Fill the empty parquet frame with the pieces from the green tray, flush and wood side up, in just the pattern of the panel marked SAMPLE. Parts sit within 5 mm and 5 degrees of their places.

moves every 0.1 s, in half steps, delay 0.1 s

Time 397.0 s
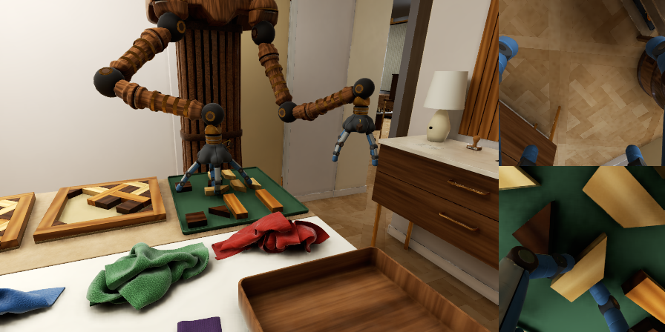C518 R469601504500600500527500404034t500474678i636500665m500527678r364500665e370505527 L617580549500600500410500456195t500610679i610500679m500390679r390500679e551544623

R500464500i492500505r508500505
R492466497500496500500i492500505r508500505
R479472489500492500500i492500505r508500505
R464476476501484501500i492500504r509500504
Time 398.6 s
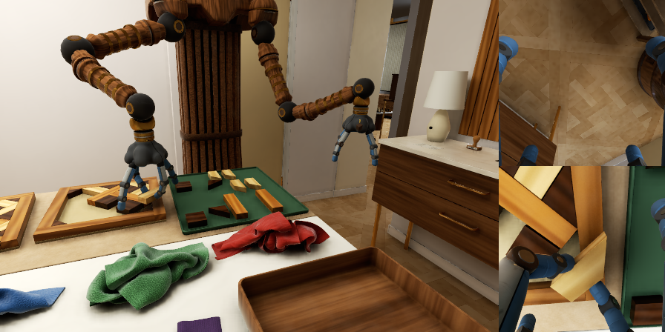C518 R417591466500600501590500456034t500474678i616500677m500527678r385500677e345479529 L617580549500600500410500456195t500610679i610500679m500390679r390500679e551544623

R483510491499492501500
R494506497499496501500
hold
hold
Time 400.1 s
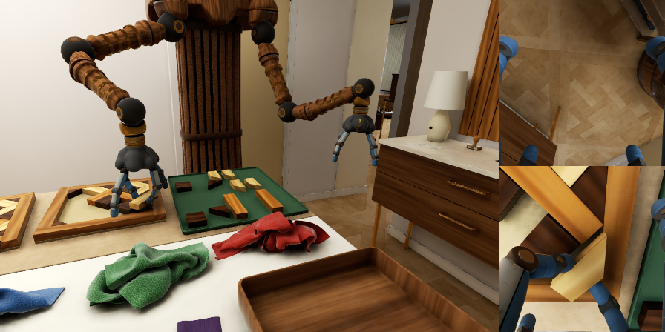C518 R414594463502600499592498462034t500474678i616500677m500527678r385500677e343480530 L617580549500600500410500456195t500610679i610500679m500390679r390500679e551544623

R493504504
R500506503499500496500
R503504506499502499500
R499500511e499500501
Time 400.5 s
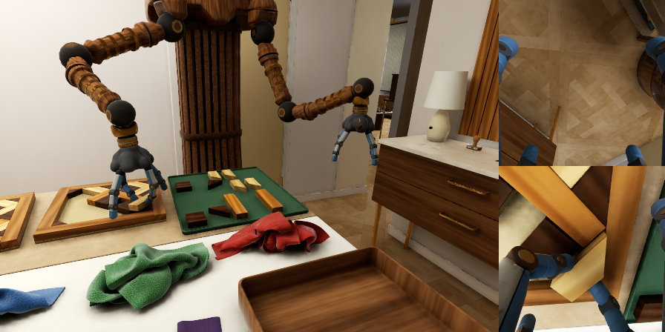C518 R412596464513599495592486462034t500474678i616500677m500527678r385500677e338484536 L617580549500600500410500456195t500610679i610500679m500390679r390500679e551544623

R499498511500502500500e502494496
R498498507e504500496
R503500503503500506500t500510496m499483492
R506502500506500516500
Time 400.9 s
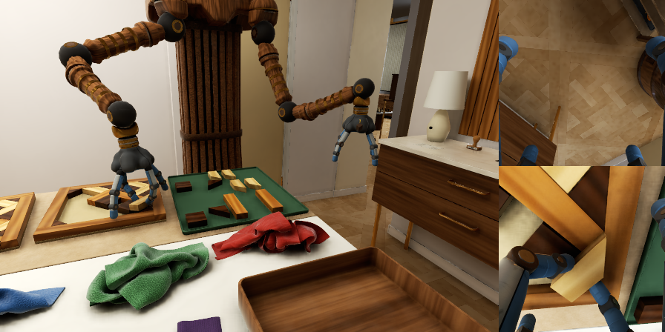C518 R412596465513599495591486461034t500474678i616500677m500527678r385500677e336483537 L617580549500600500410500456195t500610679i610500679m500390679r390500679e551544623

R507502499508500517500
R508502500506498516500
R504500502504498510500
hold
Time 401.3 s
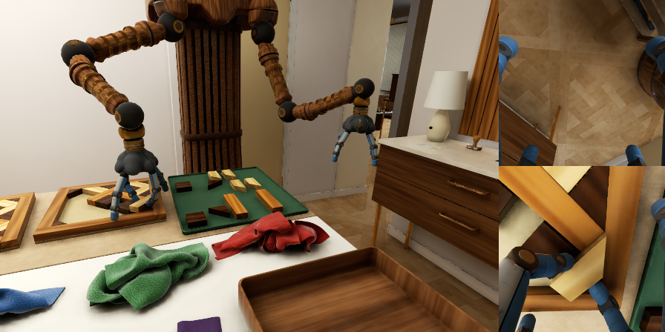C518 R413597465501600500592498461034t500473679i616500677m500527678r385500677e344482530 L617580549500600500410500457195t500610679i610500679m500390679r390500679e551544623

hold
Rt500512494m500485492
R503498503t500511495m500486494
Rt500505498m500494497
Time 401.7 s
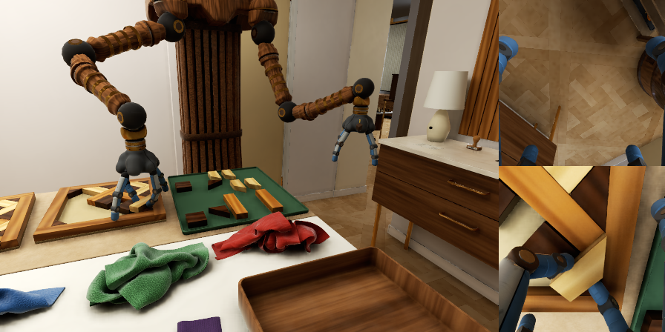C518 R413597465500600500592500461034t500473679i616500677m500527678r385500677e344481530 L617580549500600500410500456195t500610679i610500679m500390679r390500679e551544623

R501500501t500499500m499500500
R500498503m500501500
R500494503t500498500m500501500
R500490503t500498500m500502500
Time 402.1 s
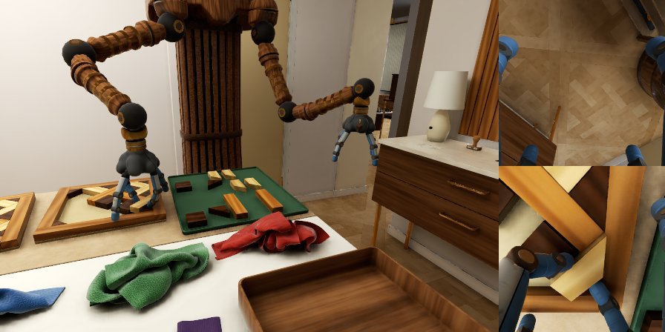C518 R413597465500600500592500461037t500472679i616500677m500528678r385500677e345481530 L617580549500600500410500456195t500610679i610500679m500390679r390500679e551544623

R503482503t500497500i502500499r498500499
R508480506500498500500i511500494r488500494
R516480512500496500500i517500491m500502500r483500491
R532482523500492500500i519500488r478500487e510490488
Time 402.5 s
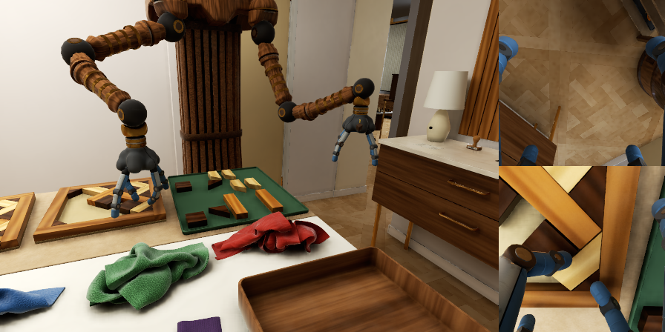C518 R414595465500600500592500462042t500469679i618500676m500530678r382500676e344480530 L617580549500600500410500456195t500610679i610500679m500390679r390500679e551544623

R549486533500488500500i517500488e518492484
R569490546500484500500i514500489r488500492e526500481
R584492556500480500500i510500492r491500493e535504476
R596494564500478500500i506500495e545508472
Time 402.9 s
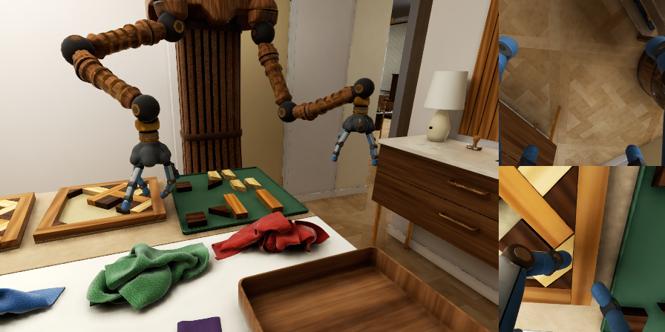C518 R427592473500600500596500472044t500468679i641500661m500531678r359500662e348478526 L617580549500600500410500456195t500610679i610500679m500390679r390500679e551544623

R598496565500478500500e552512471
R599498567500478500500i502500499r497500497e558512469
R599500567500476500500e564514469
R599498567501476499500e569514469
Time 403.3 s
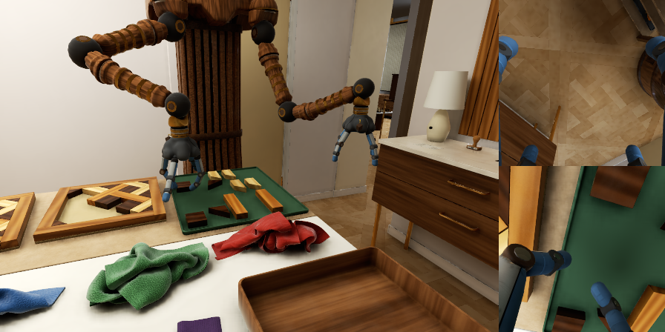C518 R446591486500600499599500487044t500468679i645500658m500531678r357500660e356480521 L617580549500600500410500456195t500610679i610500679m500390679r390500679e551544623

R599498567501476499500
R599498567500476500500r496500496
R600498565500476500500e585516474
R599498567500478500500e592512476
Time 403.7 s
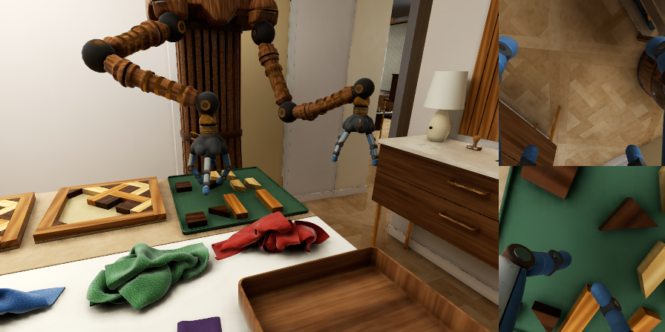C518 R468591500500600500600500506044t500468679i646500658m500531678r357500660e372483515 L617580549500600500410500456195t500610679i610500679m500390679r390500679e551544623

R598498565500478500500e593514480
R595500562500478500500e593516486
R589502559501478499500e590516491
R574504551500482497500e575514496
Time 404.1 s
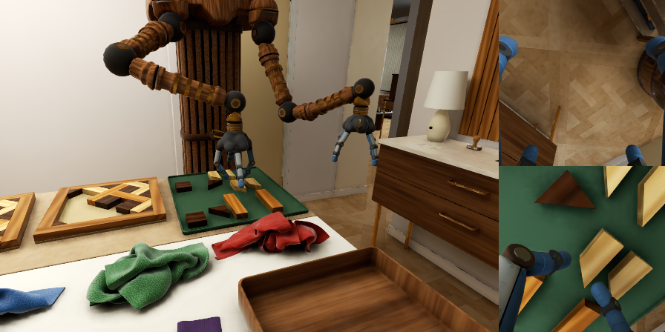C518 R490592515499600500597501523044t500468679i646500658m500531678r357500660e392486511 L617580549500600500410500456195t500610679i610500679m500390679r390500679e551544623

R556510541499486499500e561516501
R537512526500490500500e544514503
R519514515e527510503
R508510509500498497500
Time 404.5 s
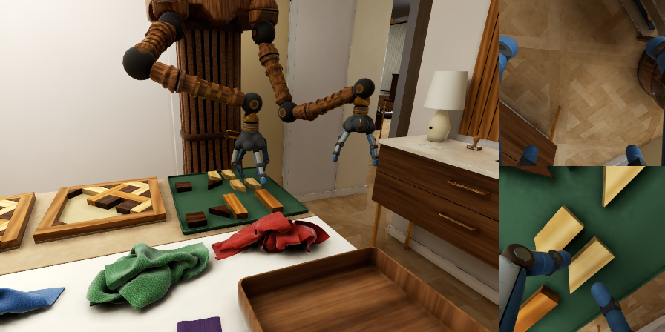C518 R503594524499600500594501535044t500468679i646500658m500531678r357500660e406489511 L617580549500600500410500456195t500610679i610500679m500390679r390500679e551544623

R501504504
hold
hold
hold
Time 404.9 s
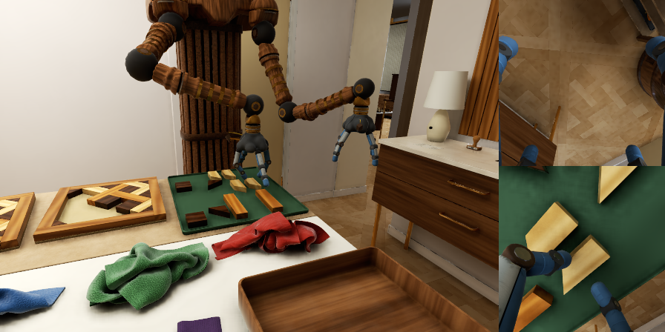C518 R505595525500600500593500535044t500468679i646500658m500531678r357500660e407489511 L617580549500600500410500456195t500610679i610500679m500390679r390500679e551544623

hold
hold
R497500500
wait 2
R499506501
